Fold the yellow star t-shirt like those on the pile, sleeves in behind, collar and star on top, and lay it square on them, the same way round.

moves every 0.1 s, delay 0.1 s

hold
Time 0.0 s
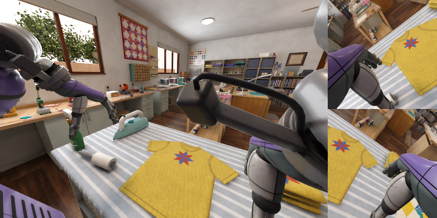C518 R534545278500600500558500581096t515488623i521606624m504606625r487607622e590498229 L451538324500600500442500419096t515512623i521394624m504394625r487393622e387541284 E535518

E498502
E494505
E492507
hold
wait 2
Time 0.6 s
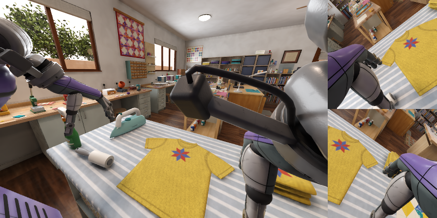C519 R533544279500600500556500583096t515488623i521606624m504606625r487607622e590498232 L448537323500600500444500417096t515512623i521394624m504394625r487393622e385540281 E534519

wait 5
R499502500499500502500
R496504500498500505500
R493507500496500508500e503505501
R489510500494501512500e505506500
R486512499492501516500e507510501
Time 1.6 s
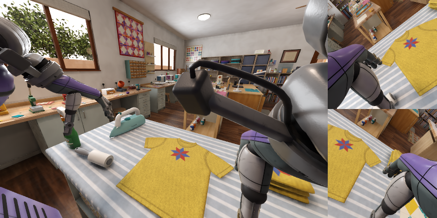C519 R531546279494600497555506583096t515488623i521606624m504606625r487607622e591499232 L448537323500600500444500417096t515512623i521394624m504394625r487393622e385540280 E533520

R482513499491502520500e509514501
R479512500490503524500e510516501
R475511501489505528500e511519501
R473507502488506532500e512521500
R472502504486508535500e514525499
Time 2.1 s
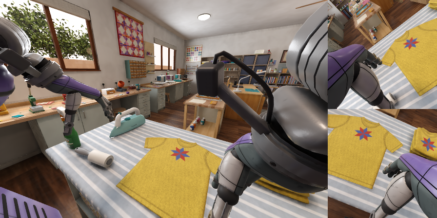C519 R521551278463591484552535578096t515488623i521606624m504606625r487607622e595506233 L448537323500600500444500417096t515512623i521394624m504394625r487393622e385540280 E533520

R473495509486511538500e513526498
R475489515484515542500e514529497
R481482523484519543500e514529495
R490477533483523546500e513534495
R503476544482527548500e513537493
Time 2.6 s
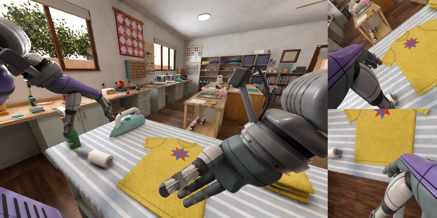C519 R505546284408536482522582553096t515488623i521606624m504606625r487607622e601519232 L448537323500600500444500417096t515512623i521394624m504394625r487393622e385540280 E533519

R519478555481531549500e512536491
R538484563480535547500e511535488
R559496570478540547500e510537486
R580510572476544547500e509536484
R597521569475547547500e506532486
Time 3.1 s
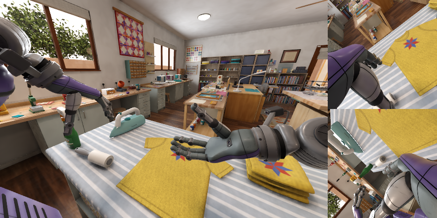C519 R518534315418458538466590526096t515488623i521606624m504606625r487607622e607538227 L448537323500600500444500417096t515512623i521394624m504394625r487393622e385540280 E533519

R604522561475546547500e503526490
R594511548478539545500e500514497
R575498535482529541500e498505503
R561489528485523540500e497499507
R553489523486519540500e496498510
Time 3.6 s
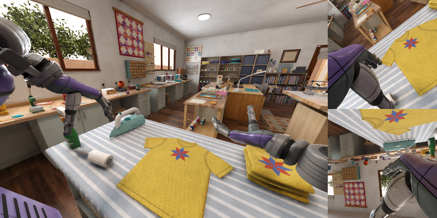C519 R568540345507453588424555535096t515488623i521606624m504606625r487607622e608548224 L448537323500600500444500417096t515512623i521394624m504394625r487393622e385540280 E533520

R547492519487517540500e495498512
R541497515487515540500e495498511
R534502511486514540500e495498510
R529507507485512539500e496497508
R527512503484511536500e496498508
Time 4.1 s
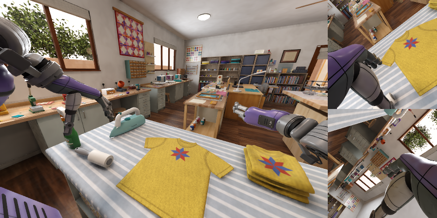C519 R594540354552498585415507552096t515488623i521606624m504606625r487607622e606547229 L448537323500600500444500417096t515512623i521394624m504394625r487393622e385540280 E533519

R528518498482511534500e497496507
R530524491479512530500
R533528483476512526500
R532530475474511522500
R529528469473510520500e501487498
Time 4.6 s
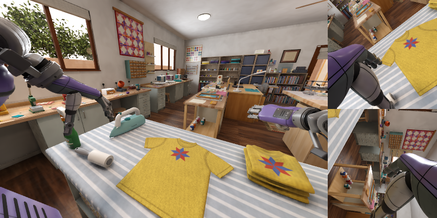C519 R609552350553555564432483571096t515488623i521606624m504606625r487607622e605544231 L448537323500600500444500417096t515512623i521394624m504394625r487393622e385540280 E533520

R524522466475508518500e502484496
R518516466478505517500e502485497
R512512466481503516500e502490496
R507505470484502515500e500491497
R504501473487501513500e501489498
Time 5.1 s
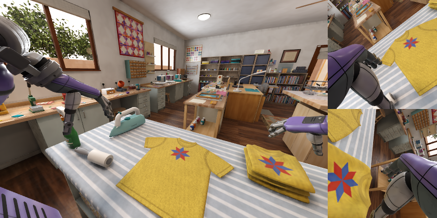C519 R619564332535589528445496583096t515488623i521606624m504606625r487607622e606537229 L448537322500600500444500417096t515512623i521394624m504394625r487393622e385540281 E533520

R502501477489500511500
R501499482492500509500
R500496487494500507500
R500498490496500505500
R499499494497500503500
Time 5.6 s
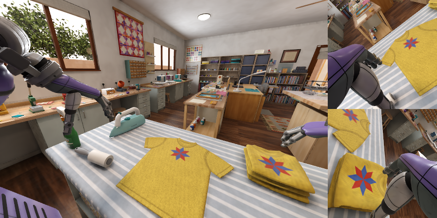C519 R620564320517598512446500584096t515488623i521606624m504606625r487607622e607534228 L448537323500600500444500417096t515512623i521394624m504394625r487393622e385540280 E533520

hold
hold
hold
E497502
E479514
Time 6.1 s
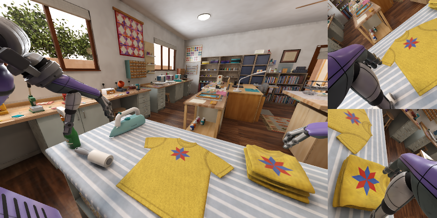C519 R619564319515598509446500584096t515488623i521606624m504606625r487607622e606534228 L448537323500600500444500417096t515512623i521394624m504394625r487393622e385540280 E533520

E449535
E414560
E387579
E375587
E383581
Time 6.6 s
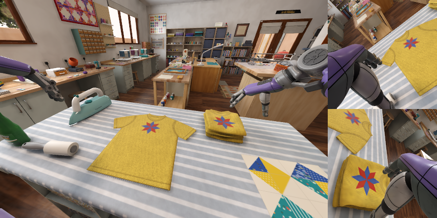C533 R581558354511598514420500560096t515488623i521606624m504606625r487607622e600528265 L419531300500600500476500403096t515512623i521394624m504394625r487393622e374534239 E514533

E409563
E444539
hold
hold
hold
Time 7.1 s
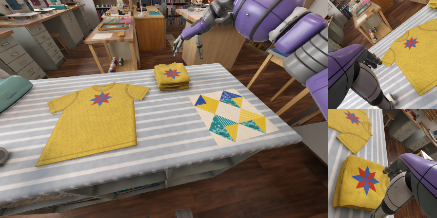C548 R527553378505598517403500526096t515488623i521606624m504606625r487607622e578523302 L397525266500600500514500401096t515512623i521394624m504394625r487393622e379529193 E492549

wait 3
B500501501
B501504507
B502510517
B503517529
B504523539
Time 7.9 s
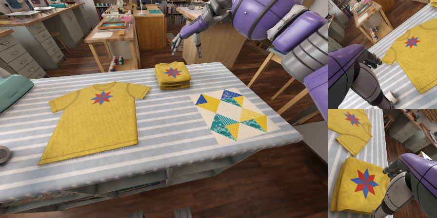C549 R526553378505598517403500525096t515488623i521606624m504606625r487607622e577523303 L397525266500600500515500401096t515512623i521394624m504394625r487393622e379529192 E491549

B505528548
B506533555
B506536560
B506538563
B505538563
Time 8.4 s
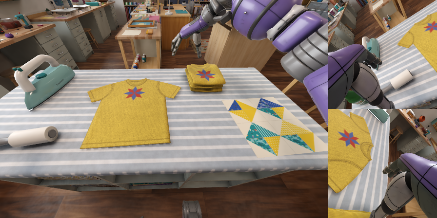C549 R526553378505599517403500525096t515488623i521606624m504606625r487607622e577523302 L397525266500600500515500401096t515512623i521394624m504394625r487393622e379529192 E491549

B505536561
B505535559
B505531553
B505526544
B504521536
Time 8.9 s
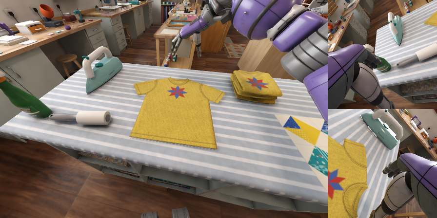C549 R526553378505598517403501525096t515488623i521606624m504606625r487607622e578523302 L397525266500600500515500401096t515512623i521394624m504394625r487393622e380529192 E491549

B503515526
B502508515
hold
R502500500500500501500
hold
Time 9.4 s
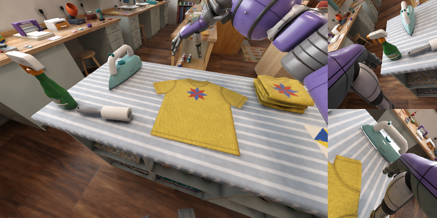C549 R527552378505598517403501525096t515488623i521606624m504606625r487607622e578523303 L397525266500600500515500401096t515512623i521394624m504394625r487393622e380529192 E491549

hold
R499500500
hold
hold
hold
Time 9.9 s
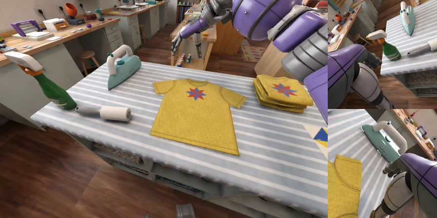C549 R526552378504598517403500525096t515488623i521606624m504606625r487607622e578523302 L397525266500600500515500401096t515512623i521394624m504394625r487393622e379529192 E491549

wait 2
L500501500
L500502500500500499500
L500503500
L500504500499500498500
L500506500499500498500e499505500
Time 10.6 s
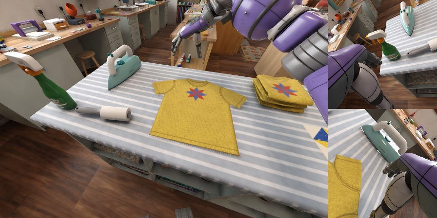C549 R526552378504599517403500525096t515488623i521606624m504606625r487607622e578523302 L397526266501600500515500401096t515512623i521394624m504394625r487393622e379529192 E491549

L500508500499500497500e499506501
L501509501499500496500e500507498
Re500500499 L501511501499500495500e501508498
L502512501499501495500e501510499
L503513501499501494500e502510499
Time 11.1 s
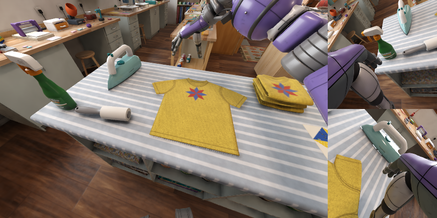C549 R526552378504598517403500525096t515488623i521606624m504606625r487607622e578523303 L398531266508600498515497401096t515512623i521394624m504394625r487393622e380532191 E491549

L504515502498501493500e501511499
L505516503499501493500e501514501
L506518503498502492500e501516501
L508518504499503491500e502516502
L509518505499503491500e502516502
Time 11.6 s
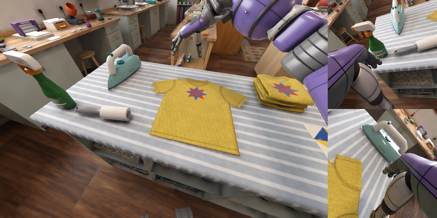C549 R526552378504598517403500525096t515488623i521606624m504606625r487607622e578523303 L401539267520598495511492401096t515512623i521394624m504394625r487393622e380539191 E491549

L512520506499503490500e502520504
L515520507498504490500e502520507
L518520509499506489500e502520509
L521519510499507489500e502520510
L524519510499507488500e503522513
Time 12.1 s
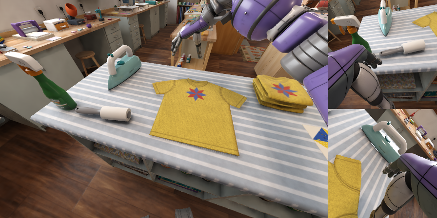C549 R526552378504598517403500525096t515488623i521606624m504606625r487607622e578523302 L409549271537592490501489401096t515512623i521394624m504394625r487393622e381548194 E491549

L527516511499508488500e503521515
L530516511499509488500e504522518
L533514512499510489500e504521521
L536513512499511489500e504520524
L538511510499512489500e505518525
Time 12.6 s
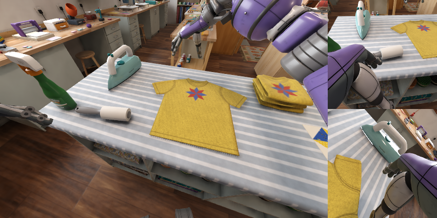C549 R526553378504598517403500525096t515488623i521606624m504606625r487607622e578523303 L425557276553583481483488402096t515512623i521394624m504394625r487393622e383559202 E491549

L540508509499513490500e505517527
L542506508499514491500e505514530
L545505506499515492500e506512532
L544503504499516493500e506509532
L543501502500516494500
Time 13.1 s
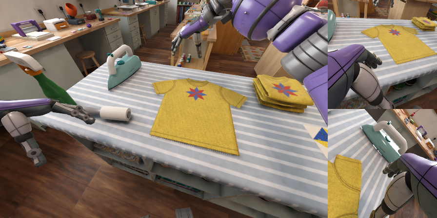C549 R526552378504598517403500525096t515488623i521606624m504606625r487607622e578523302 L447560279558573465457491410096t515512623i521394624m504394625r487393622e385566217 E491549

L543499503502518494500e508506537
L542496506507519495500e510503540
L540493509511521495500e512500544
L537491512514521496500e513495544
L535490513516521497500e514491544
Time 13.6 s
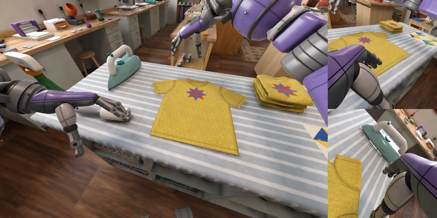C549 R526552378504598517403500525096t515488623i521606624m504606625r487607622e578523302 L466558281551572453431501427096t515512623i521394624m504394625r487393622e389568237 E491549

L535490513518521498500e515487544
L534491512518521499500e515483542
L533491511518520500500e516479540
L531492509517519501500e516476536
L530495507516518503500e516474533
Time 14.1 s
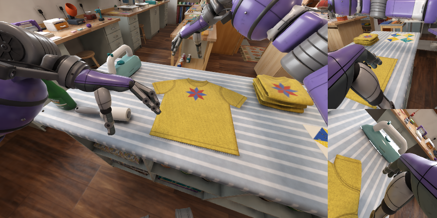C549 R526552378504598517403500525096t515488623i521606624m504606625r487607622e578523302 L485554288534586461409521465096t515512623i521394624m504394625r487393622e397561259 E491549

L528497506515517504500e515472530
L525498506515516504500e515471526
L522499506514514504500e514471522
L519500505513513505500e513471519
L517501505512512506500e513472517
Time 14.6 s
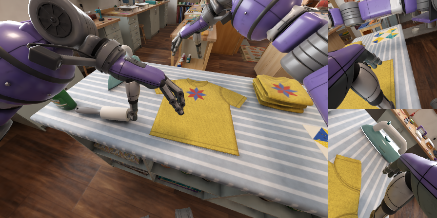C549 R526552378504598517403500525096t515488623i521606624m504606625r487607622e578523302 L496553292520595476402519495096t515512623i521394624m504394625r487393622e405546274 E491549

L514501506511511506500e513473514
L511502505509509505500e510475510
L509503505508508505500e511478509
L507503504508507504500e510482507
L506502504507506504500e507485505
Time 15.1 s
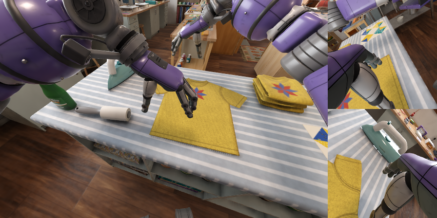C549 R526552378504599517403500525096t515488623i521606624m504606625r487607622e578523303 L503554295505600492402507518096t515512623i521394624m504394625r487393622e412533281 E491549

L505502504505505503500e506487504
L503501503504504503500e505488503
L502500502503503502500
L501500501
hold
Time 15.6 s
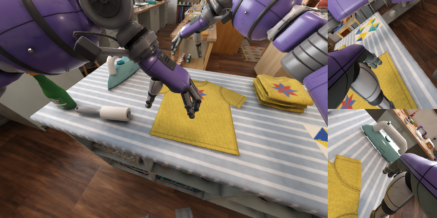C549 R526552378504598517403500525096t515488623i521606624m504606625r487607622e578523303 L505555297500600500403500526096t515512623i521394624m504394625r487393622e415526283 E491549

hold
R500505500t500505501i500495501m500494500r500494500 L500504500t500495501i500505501m500506500r500506500
R500510500499500500500t500511501i500489501m500489500r500489500 L500509500t500489501i500511501m500511500r500511500
R500514501498500501500t500511501i500488501m500488500r500488500 L500513500t500489501i500512501m500512500r500512500
R500515501497500501500t500513500i500488500m500488500r500488500 L500514501t500487500i500512500m500512500r500512500
R500518501t500512500i500489500m500488500r500488500 L500516501t500488500i500511500m500512500r500512500
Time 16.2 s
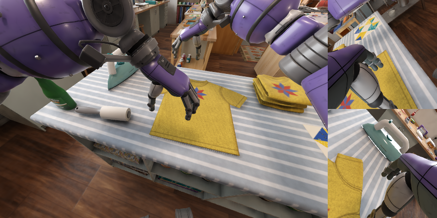C549 R526555378504599515403500525083t515498624i521595626m504596625r488596622e578525303 L505558297500600500403500526083t515502624i521405626m504404625r488403622e415528283 E491549

R500519501498500500500t500512500i500489500m500488500r500488500 L500518500t500488500i500511500m500512500r500512500e497506498
R500520501497500501500t500505500i500498500m500499500r500494500 L500519500t500495500i500502500m500501500r500506500
R500521501497500501500t501518498i500491499m500496499r500495500 L500519500t501482498i500509499m500504499r500505500
R500522501497500501500t500503500i500496500m500496500 L500520500t500498500i500504500m500504500
R500522501497500501500t500509499i500493499 L500520500t500491499i500507499
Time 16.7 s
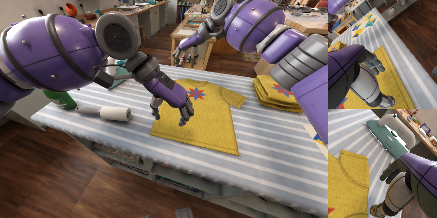C549 R526566378503599511403500525055t515514624i521582625m504585625r488582622e576529303 L505567297500600500403500526055t515486624i521418625m504415625r488418622e414533283 E491549

R499520501497500501500t499495500i500501500 L500519500501500500500t499505500i500499500
R500520501t500496500 L500517501t500503500
R500518501498500500500t500495501 L499517500
R500517501497500500500 L500516500
R499514501 L500514500
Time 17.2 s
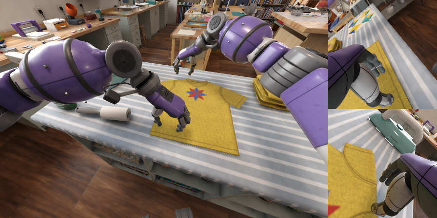C549 R526576379502600506403500525050t515515624i521579625m504580625r488580622e574534304 L505577298500600500403500526049t515485624i521421625m504420625r488420622e413538282 E491549

R500512500499501501500 L500510500
R500507500 L500506500
R500503500500500500500
R500500500
Re501495501
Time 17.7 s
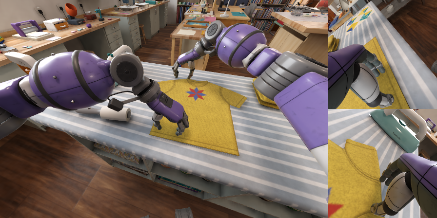C549 R526581379501600504403500526050t515514625i521579625m504580625r488580622e572537304 L505581298500600500403500526050t515485624i521421625m504420625r488420622e413541281 E491549

hold
hold
hold
R500501500
R500504499 L500504500
